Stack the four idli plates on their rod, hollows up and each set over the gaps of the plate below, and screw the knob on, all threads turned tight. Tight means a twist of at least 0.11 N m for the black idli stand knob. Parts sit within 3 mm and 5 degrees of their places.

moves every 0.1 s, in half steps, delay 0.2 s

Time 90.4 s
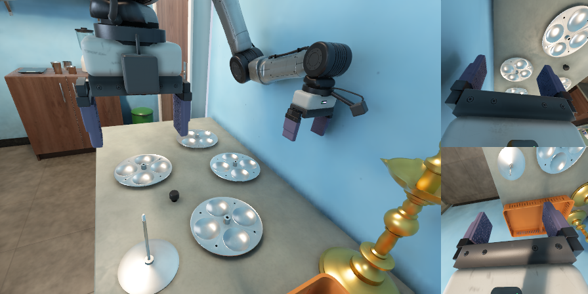C529 R477531314500600500589500546094e396489324 L560552374500600500411500455094e527521447

hold
R500504500 L500504500
R500516500e500516500 L500516500e500516500
R500530500e500532500 L500530500e500532500
R500542502e500542500 L500542502e500542500
R500550500e500544502 L500550500e498542502
R500550500e500544502 L500550500e498542502
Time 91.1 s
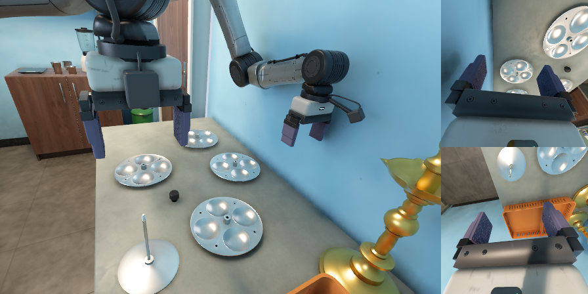C529 R477535314500600500589500546094e396493324 L560557374500600500411500455094e527525447

R500542500e500542500 L500544500e500542500
R500540500e500542500 L500542500e500542500
R500540498e500540500 L500540500e500540500
R500538500e500538500 L500538500e500540500
R500540500e500540500 L500540500e500540500
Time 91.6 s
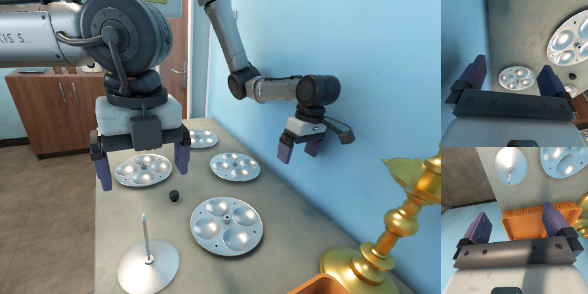C529 R477548314500600500589500546094e396505324 L560570374500600500411500455094e527536448

R500540500e500540500 L500540500e500540500
R500538500e500540500 L500538500e500540500
R500530500e500536498 L500530500e502540498
R500520500e501528496 L500518500e502532498
hold
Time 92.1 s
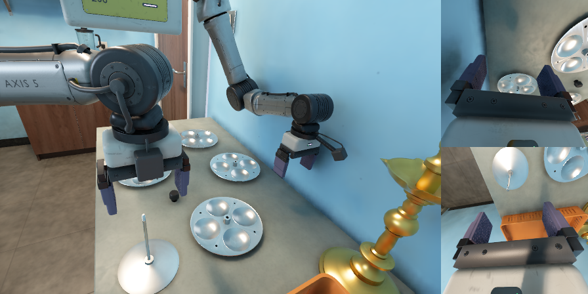C529 R477560314500600500589500546094e396518324 L560581374500600500411500455094e527550447

hold
hold
hold
hold
R502502502503516494500 L495486493494500497500
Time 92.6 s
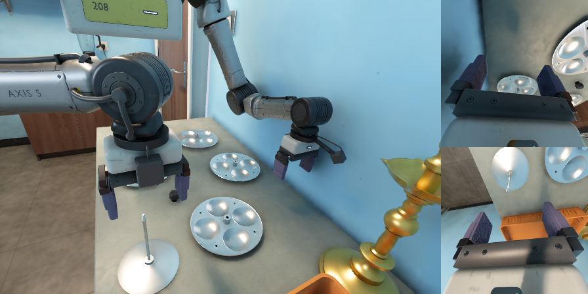C529 R477560314500600500589500546094e396519324 L560582374500600500411500455094e527551447

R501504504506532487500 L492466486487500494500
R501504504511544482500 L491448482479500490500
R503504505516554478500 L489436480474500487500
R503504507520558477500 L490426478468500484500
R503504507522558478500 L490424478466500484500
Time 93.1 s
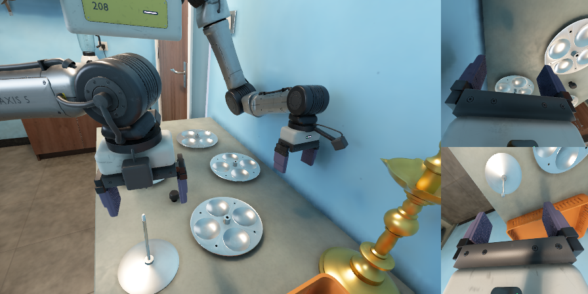C529 R478561315511599505597488520094e393523326 L559573371506599488411500455094e526552448

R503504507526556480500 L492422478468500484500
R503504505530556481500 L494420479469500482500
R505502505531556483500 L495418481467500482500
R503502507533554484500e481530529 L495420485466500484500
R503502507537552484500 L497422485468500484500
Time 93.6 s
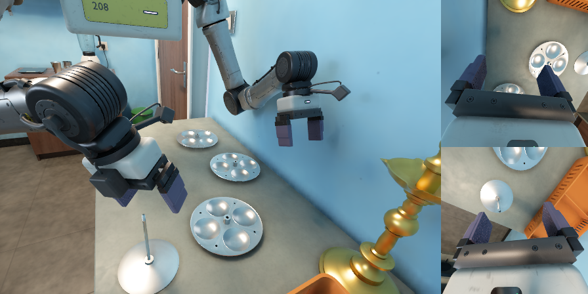C529 R479562317538591517586472457094e385535335 L556549365523587456411500454094e524553451

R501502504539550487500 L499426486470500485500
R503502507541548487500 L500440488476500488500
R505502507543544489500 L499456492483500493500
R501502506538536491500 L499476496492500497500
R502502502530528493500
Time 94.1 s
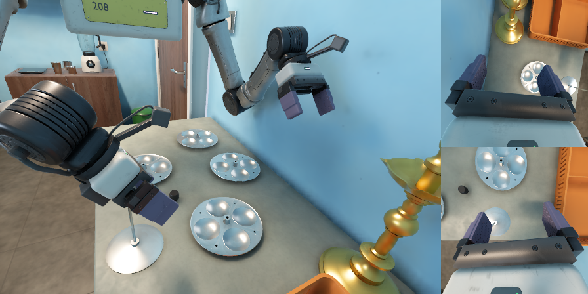C529 R479562318557578525555486418094e382541343 L556532362532571438411500454094e524553450

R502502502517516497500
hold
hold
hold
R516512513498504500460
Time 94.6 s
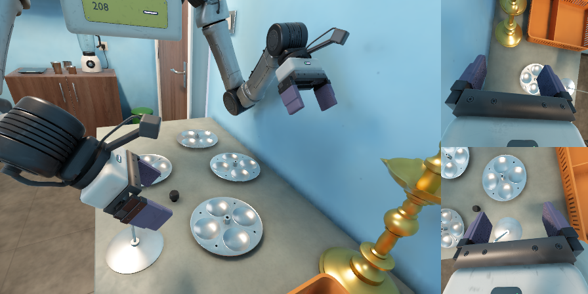C529 R480562319565571528540501408094e382545348 L556530362533570436411500454094e524553449

R538526529498508500460
R555538544500512500460
R564544550500514500460
R570548553500516500461
R570548553500518500500
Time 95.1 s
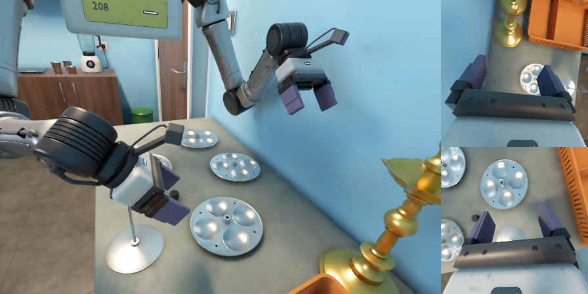C529 R491570327567571523532500405072e388549355 L556531362533570437411500454094e524553449

R570548553500518500500e547514547
R568548553500516500500e549512545
R566550550498516500500e550510550
R561550547500516500500e548506549
R548542537500512500500e540502538 L500500502
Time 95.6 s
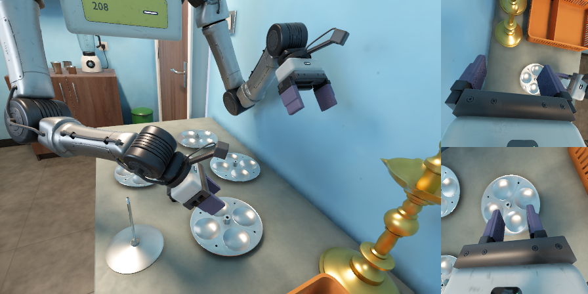C529 R508582340569571513518500402042e399553366 L556531361533570437411500454094e524553449

R532532526500508500500e528500527
R514516513
hold
hold
hold
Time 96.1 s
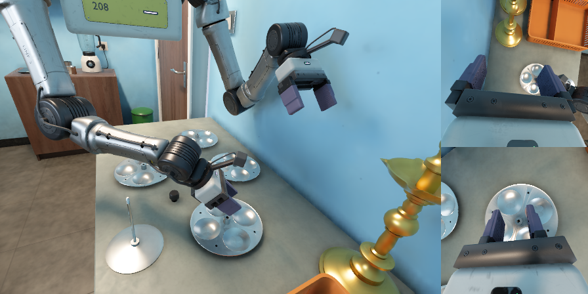C529 R517591348570571507510500401042e409553375 L556531362533570437411500454094e524553450

R500518498
R500536498
R500544500
R500544500
R500538500
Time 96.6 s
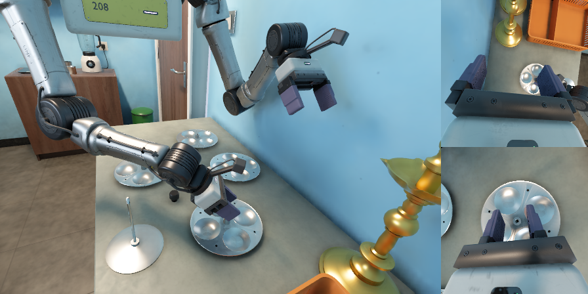C529 R517596348570571507510500401042e409553375 L556531362533570436411500454094e524553450

R500528500
R498514500
hold
hold
R500500500498500500460
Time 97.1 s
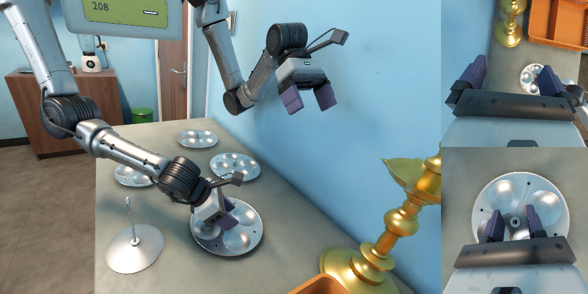C529 R517603348571571507510500401042e411553375 L556531362533570436411500454094e524553450

R500500500498500500460
R500502500500500500460
hold
R500500500500500500465
R500498500
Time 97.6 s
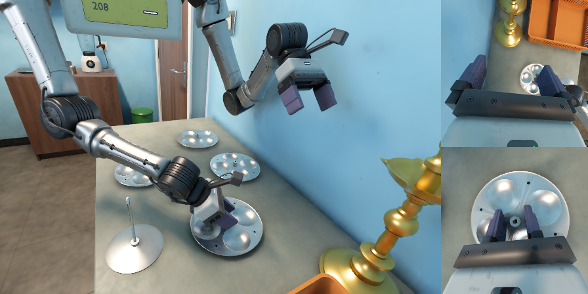C529 R517603348571571507510500401031e411553376 L556531362533570436411500454094e524553450

hold
hold
hold
hold
R500478500
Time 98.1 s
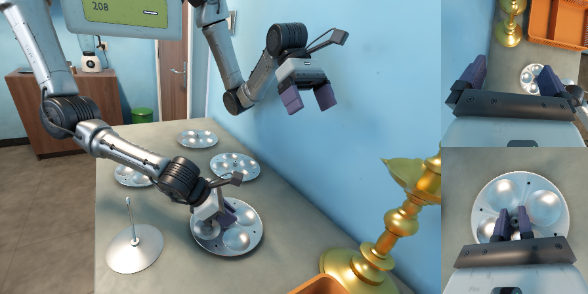C529 R517603348571571507510500401017e411553376 L556531362533570436411500454094e524553450

R500454500e487502494
R494430497500498500500
R485414493500496500500
R473410489502496500500
R464412487502496500500e466502476
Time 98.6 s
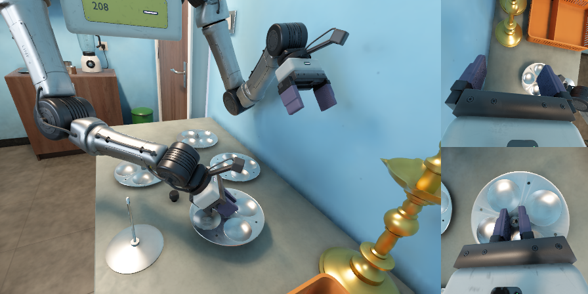C529 R516592347570571507511499401017e408553374 L556531362533570436411500454094e524553450

R452414483500494500500
R445420480
R435432476500496500500
R426444473500494500500
R416460469500494500500e430496469
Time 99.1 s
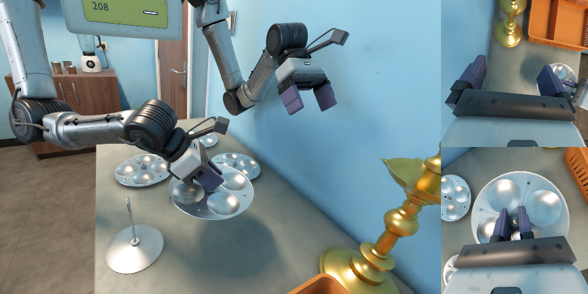C529 R504569343570571510515500401017e399554369 L556531362533570436411500454094e524553450

R410476468e421494474
R407490465502496500500
R408498467502494498500
R412502468500494498500
R420504470500496500500
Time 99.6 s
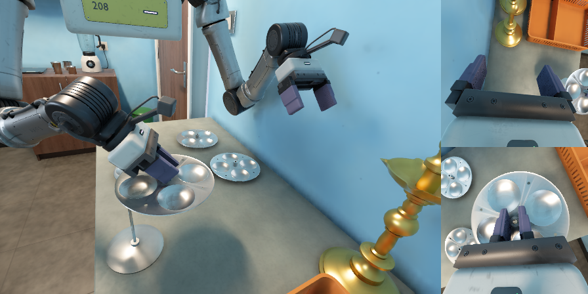C529 R480561334569571513519500402017e380553362 L556531362533570436411500454094e524553450

R443514478
R470520488
R489514496
hold
R500500498
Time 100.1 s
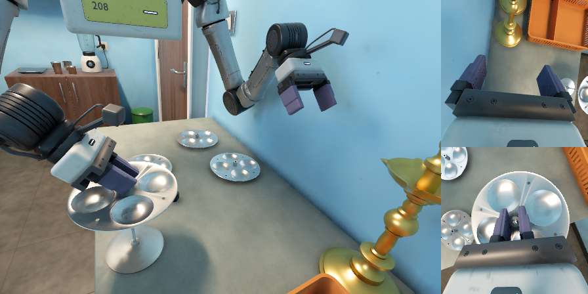C529 R464564329569571515522500402017e364551362 L556531362533570436411500454094e524553450

hold
hold
hold
R500500500
R500504500
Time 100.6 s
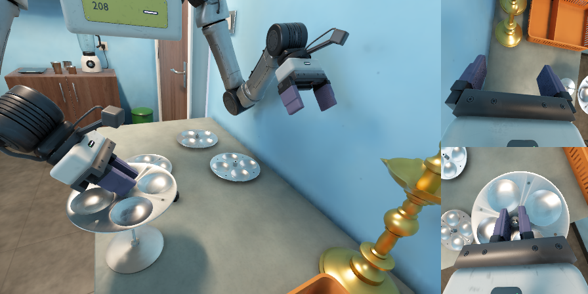C529 R464564329569571515521500402017e364551362 L556531362533570436411500454094e524553450

R500506502
R500508502
R500508500
R500510500
R500510500
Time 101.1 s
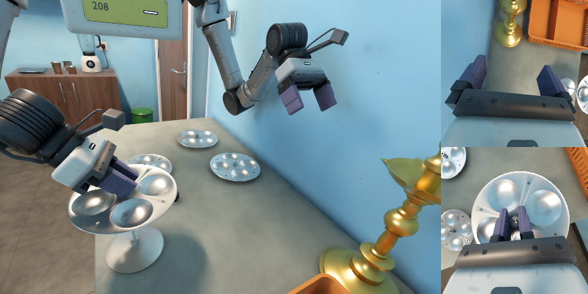C529 R464566329569571515521500402017e364551362 L556531362533570436411500454094e524553450

R500510500
R500508500
R500508500
R500510500
R500510500
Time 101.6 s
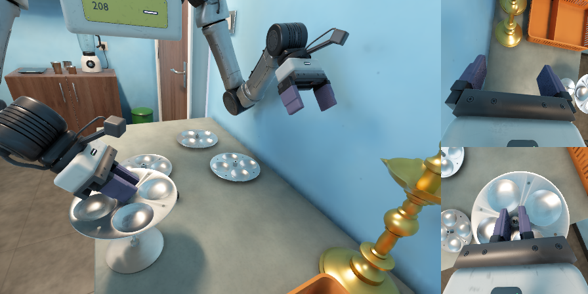C529 R464568329569571515521500402017e364552363 L556531362533570436411500454094e524553450

R500508500
hold
hold
hold
R498518500
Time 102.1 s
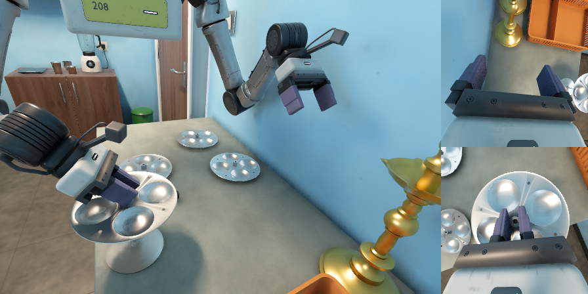C529 R464571329569571515521500402017e364552364 L556531362533570436411500454094e524553450

R498538500
R500554500
R500560500
R500562500
R500562500
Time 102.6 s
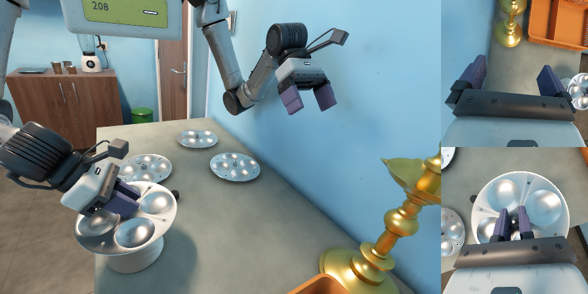C529 R464580329569571515522500402017e364553366 L556531362533570436411500454094e524553450

R500560500
R498552500
R498538500
R500526500500498500525
R500514500
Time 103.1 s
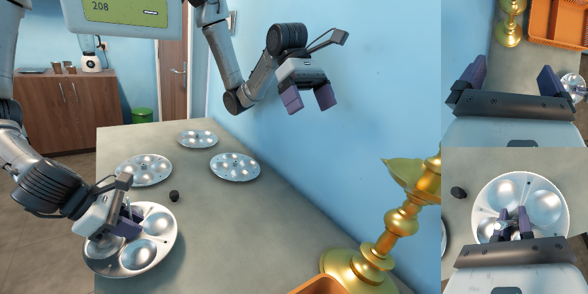C529 R464596329569571515521500402017e366555369 L556531362533570436411500454094e524553450

hold
hold
hold
hold
hold
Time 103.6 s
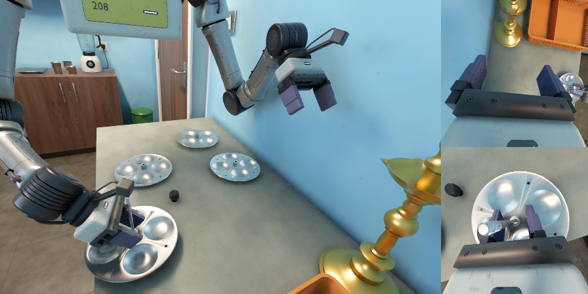C529 R464598329569571516522500403042e367555370 L556531362533570436411500454094e524553450

hold
R477490494e475494493
R451478489
R426468493500498500500
R421464510500492500500
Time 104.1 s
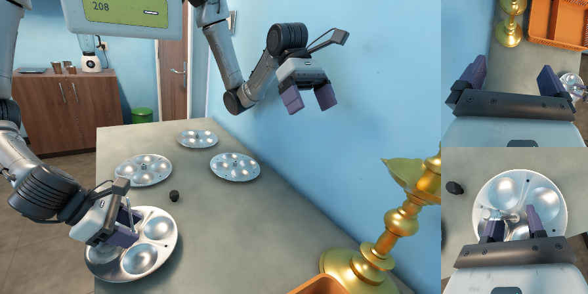C529 R461597328569571516522500403042e365555369 L556531362533570437411500454094e524553450

R447470549500486500500
R479482586500482500500
R497490607500480500500
R503490610500480500500
R502492606500482500500
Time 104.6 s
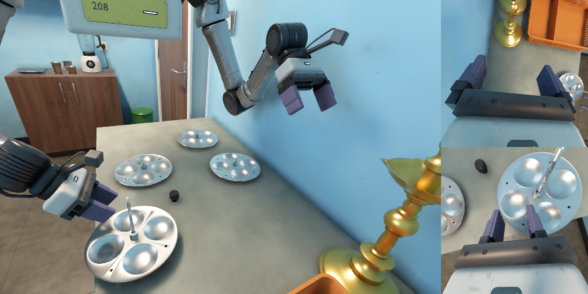C529 R447589340567571523533500406042e348551373 L556531362533570436411500454094e524553450

R501492608502480500500
R501492608502480500500
R501490608500480500500
R502492606500480500500
R500498606500480500500
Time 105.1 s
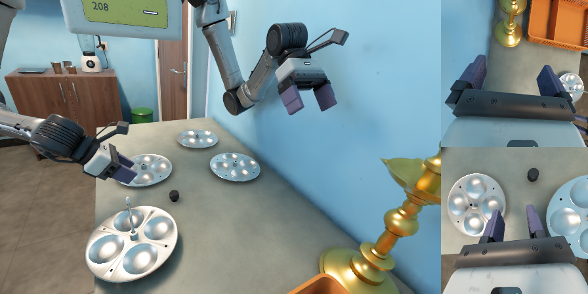C529 R447587373561571536551500414042e343552385 L556531362533570436411500454094e524553450

R496506603500482500500
R493516596502482500500e492500531
R493522574502486500500
R494522548500492500500
R496514524500496498500
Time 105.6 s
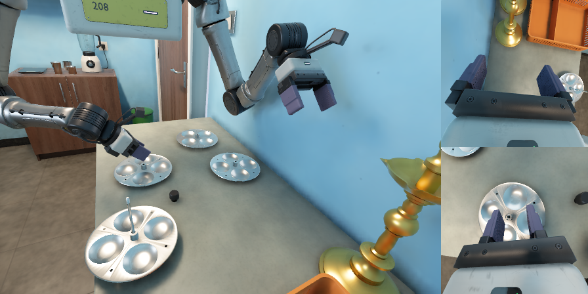C529 R446588398554571545564500423042e342553393 L556531362533570437411500454094e524553450

hold
hold
hold
R500500500
hold
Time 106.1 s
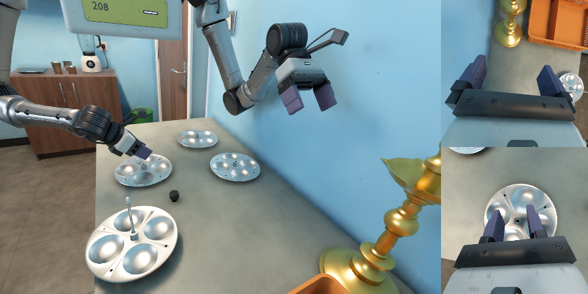C529 R446591402554571546566500425042e341553396 L556531362533570436411500454094e524553450

R500508500
R500526500
R500540502
R500546502
R500542500
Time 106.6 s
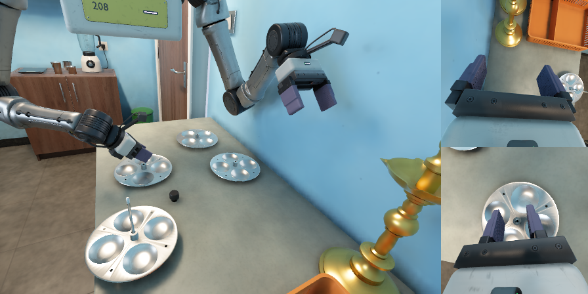C529 R446595402553571546566500425042e341553396 L556531362533570436411500454094e524553450

R500532498500500502500
R500520498
R500508500
hold
R498500500500500500460
